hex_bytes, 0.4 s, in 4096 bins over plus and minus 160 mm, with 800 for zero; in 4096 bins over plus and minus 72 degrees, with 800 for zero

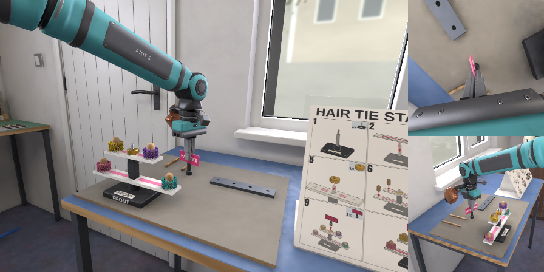R -41 226 660, 0 100 0, -69 0 -73, 2. Camera 1059, 1 23 97, 100 -3 0

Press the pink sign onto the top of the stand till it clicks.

7F784469D8037FF7F2FFF
